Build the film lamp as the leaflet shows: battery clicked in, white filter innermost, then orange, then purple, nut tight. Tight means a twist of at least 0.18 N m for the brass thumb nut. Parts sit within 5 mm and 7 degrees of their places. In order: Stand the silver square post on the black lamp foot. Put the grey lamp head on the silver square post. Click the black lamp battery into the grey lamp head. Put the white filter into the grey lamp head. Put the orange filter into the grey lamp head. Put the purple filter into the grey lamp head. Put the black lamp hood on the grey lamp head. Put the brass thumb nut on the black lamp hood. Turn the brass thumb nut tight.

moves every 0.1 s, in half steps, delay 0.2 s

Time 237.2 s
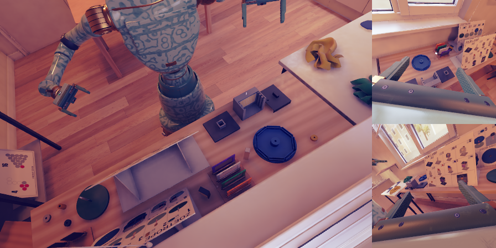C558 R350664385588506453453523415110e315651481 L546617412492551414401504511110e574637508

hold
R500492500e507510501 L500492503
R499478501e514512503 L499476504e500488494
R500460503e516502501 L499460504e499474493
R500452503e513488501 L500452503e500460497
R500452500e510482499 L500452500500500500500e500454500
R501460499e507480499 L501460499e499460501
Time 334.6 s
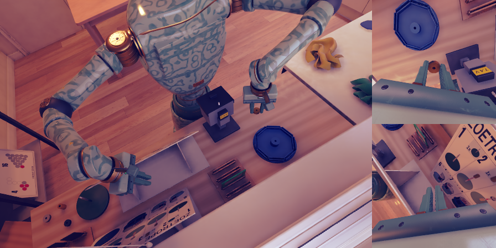C558 R443656293542591502505500400008e371619343 L538678365502600497400502505026e590607413

L408454521499458503500
L414456523499460503500
L424462521500466500500
L437468516500472500500
L453476511498480501500
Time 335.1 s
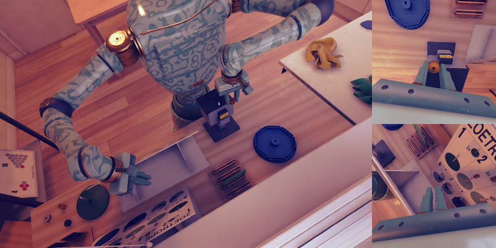C558 R443656293542591502505500400008e371619343 L514666371502600496405501468026e580604402

L472484507499486503500
L489494504
L497498502
hold
hold
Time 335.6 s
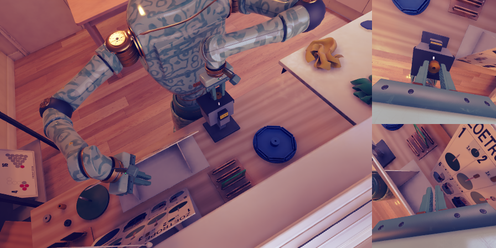C558 R443656293542591502505500400008e371619343 L504661374502600496412500453026e572603396

L500504500
L500512500499502498500
L501520502
L501524502499502498500
L501524502
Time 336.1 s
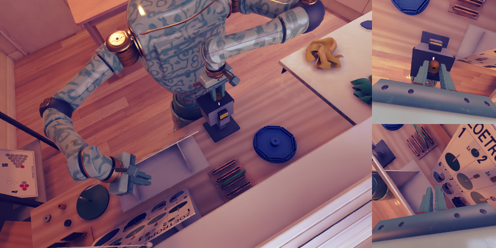C558 R443656293542591502505500400008e371619343 L504663374503600496411500454026e572603396

L500522500
L500518500
L500514500
L501512502
L500512500
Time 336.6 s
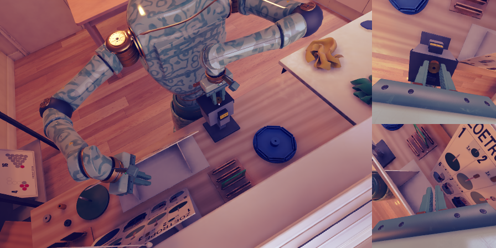C558 R443656293542591502505500400008e371619343 L504668374503600496411501454026e572607395

L500508500
L500504500
hold
L501500502
hold
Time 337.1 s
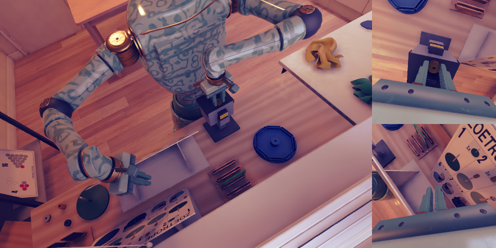C558 R443656293542591502505500400008e371619343 L504671374503600496411501454026e572608395

hold
hold
L500502500
L500506500
L500506500
L501506502499506498500
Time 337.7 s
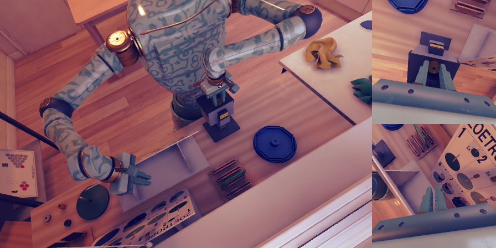C558 R443656293542591502505500400008e371619343 L504671374503600496411501454025e572609395

L501506502501542497500
L500506500502582496500
L500506500504602495500
L500506500503606494500
L501506502503606494500
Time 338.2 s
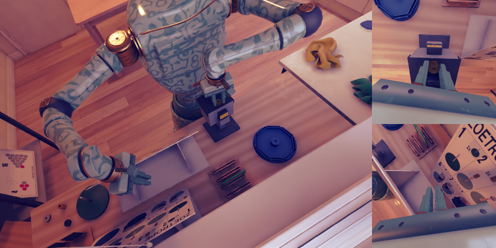C558 R443656293542591502505500400008e371619343 L504672373503600496402502481025e571606395

L501506502503606494500
L501506502504606495500
L501506502504604495500
L501506502503606494500
L501506502503606494500
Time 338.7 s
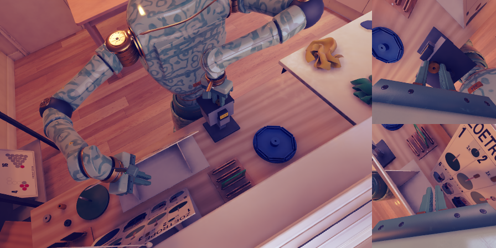C558 R443656293542591502505500400008e371619343 L504672373504600495428506570025e570598395

L500506500503606494500
L500506500503604494500
L501506502503604494500
L503506501503606494500
L500506500503606494500
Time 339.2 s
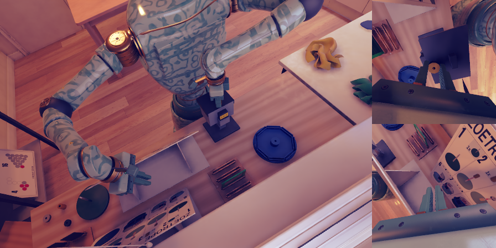C558 R443656293542591502505500400008e371619343 L504672373504600495515505599025e567592396

L500506500503606494500
L500506500503604494500
L500506500503606494500
L501506502504606495500
L501506502503606494500
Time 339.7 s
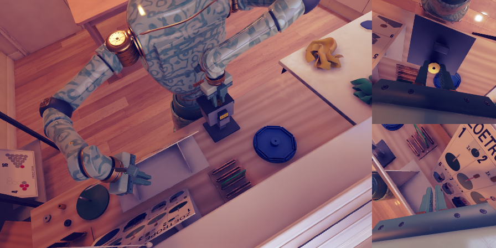C558 R443656293542591502505500400008e371619343 L504672373504600495590499544025e565587396

L500508500503606494500
L500508500503600494500
L500506500502564496500
L500506500500524500500
L500506500500506500500
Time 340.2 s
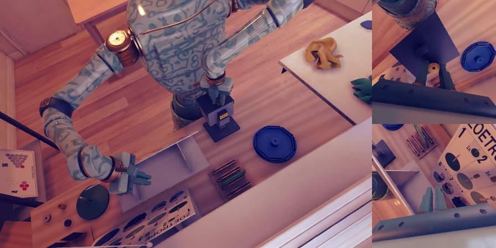C558 R443656293542591502505500400008e371619343 L504672373504600495589494454025e563583397

hold
hold
L501508502500500500517
hold
hold
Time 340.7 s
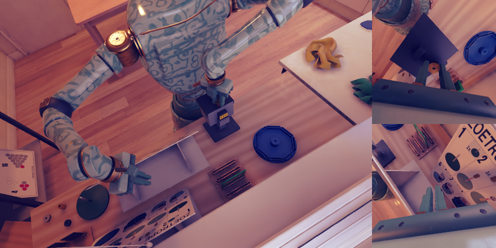C558 R443656293542591502505500400008e371619343 L504672373504600495583494445025e563583397

hold
L500498500498494501500
L500498500498458504500
L501500502499418505500
L501500502499396505500
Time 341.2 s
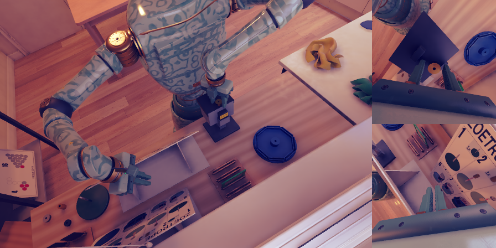C558 R443656293542591502505500400008e371619343 L504673373503600495584494446042e563584397

L500500500496392505500
L498500501496394505500
L499500503497394506500
L500498500497394506500
L500498500497394506500
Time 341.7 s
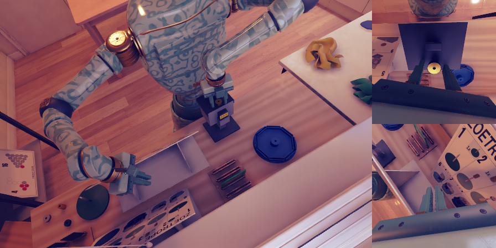C558 R443656293542591502505500400008e371619343 L504673373504600495595498531042e565587396

L500500500496394505500
L499500503496392505500
L501500502497392506500
L501500502497394506500
L500500500496394505500
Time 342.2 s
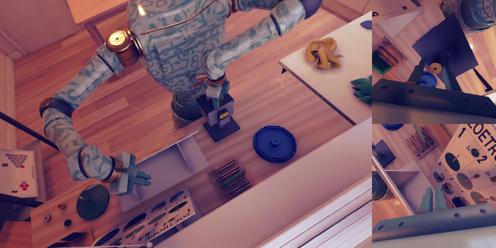C558 R443656293542591502505500400008e371619343 L504673373504600495527504596042e567592396

L498500501496394505500
L500500500496394505500
L501500502497394506500
L501500502497394506500
L500500500496394505500
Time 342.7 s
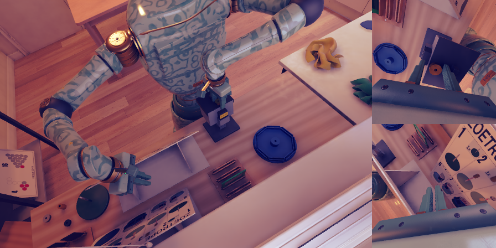C558 R443656293542591502505500400008e371619343 L504673373504600495435506576042e569598395

L498500501496394505500
L499500503496394505500e505538497
L501500502496394505500
L501500502496394505500
L500500500497394506500
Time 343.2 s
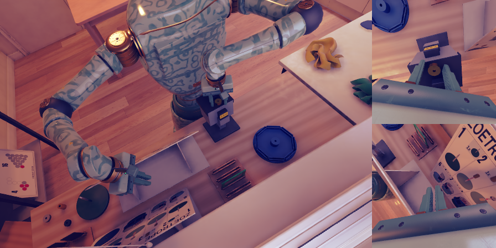C558 R443656293542591502505500400008e371619343 L504673373503600495401503489042e571606395

L498500501497394506500
L500500500496392505500
L501500502498394504500
L501500502497394506500
L500500500496402505500
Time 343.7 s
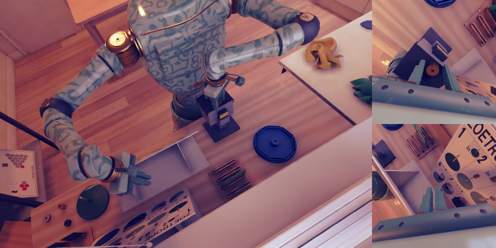C558 R443656293542591502505500400008e371619343 L504673373503600495455497411042e572615395

L500500500497438502500
L498500501500476500500
hold
hold
L499500503
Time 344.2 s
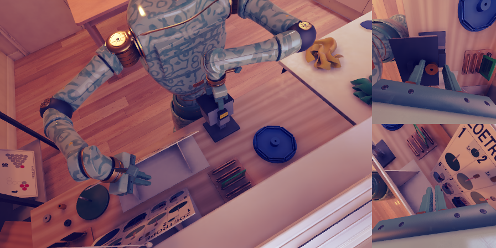C558 R443656293542591502505500400008e371619343 L504673373504600495520494402042e572621395

L498500504
L496500505
L497500506
hold
hold
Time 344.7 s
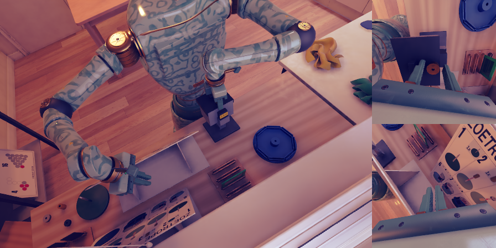C558 R443656293542591502505500400008e371619343 L503673374504600495520495402042e572621395

L500498500
hold
L500498500498500501460
L501500502498500501460
L501500502500500500472
hold
L498500501502506499500
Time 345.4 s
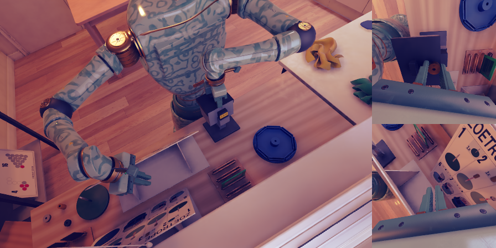C558 R443656293542591502505500400008e371619343 L504673374503600495520494402025e572621395

L498500501501542497500
L499500503502582496500
L501500502504600495500
L500500500504604495500
L498500501504606495500
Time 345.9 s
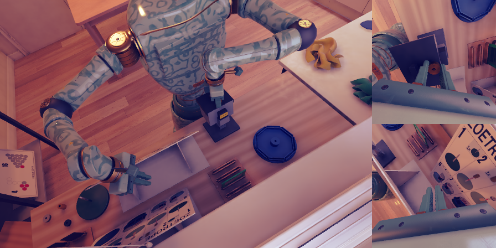C558 R443656293542591502505500400008e371619343 L503673374504600495489495401025e572618395

L498500501502606496500
L500498500502604496500
L500498500502606496500
L498498501502604496500
L498498501502604496500
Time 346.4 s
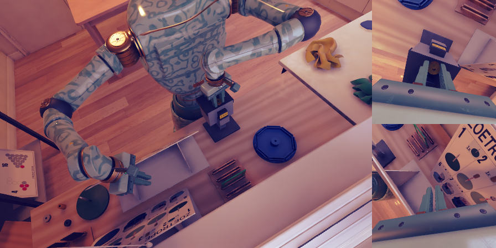C558 R443656293542591502505500400008e371619343 L504673374504600496412501452025e571609395

L498498501502606496500
L498498501502606496500
L497498502502606496500
L497498502503604498500
L498498501505604497500
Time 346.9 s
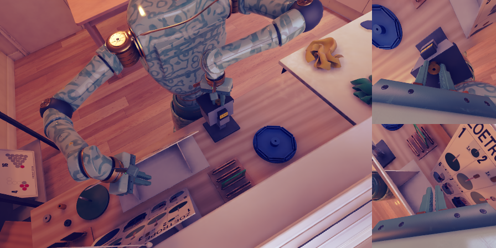C558 R443656293542591502505500400008e371619343 L504673374504600495411506544025e570601395

L498498501505604497500
L498498501504604495500
L497498502504606495500
L497498502504606495500
L499498503503606498500
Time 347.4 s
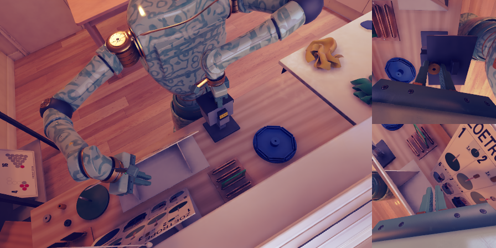C558 R443656293542591502505500400008e371619343 L504673374504600495485506599025e568594395

L499498503503606498500
L499498503504606495500
L498498501503606494500
L498498501504606495500
L498498501502606496500
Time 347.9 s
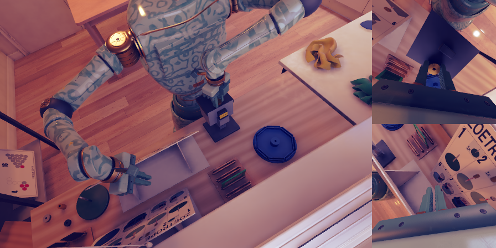C558 R443656293542591502505500400008e371619343 L504673374503600495572501569025e565589396

L498498501502604496500
L497498499502604496500
L497498499502598496500
L498498501502562499500
L498498501501524502500
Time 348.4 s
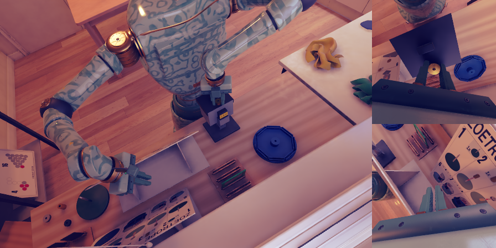C558 R443656293542591502505500400008e371619343 L504673374504600495598495480025e563585396

hold
hold
L497498502499500503517
hold
hold
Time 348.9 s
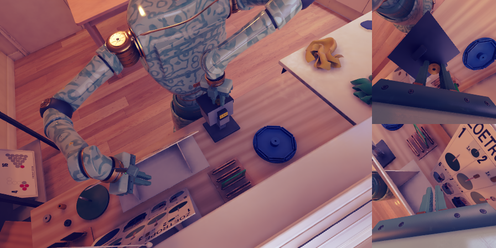C558 R443656293542591502505500400008e371619343 L504673374504600495588494453025e562584396

hold
L500500500500492500500
L500498500499456503500
L501498502499416505500
L501498502497396506500
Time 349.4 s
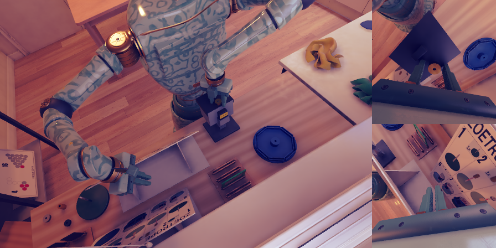C558 R443656293542591502505500400008e371619343 L503673374503600495589495455042e563584396

L501500502496394505500
L500500500497392506500
L500500500497394506500
L500498500497394506500
L499498503499392505500
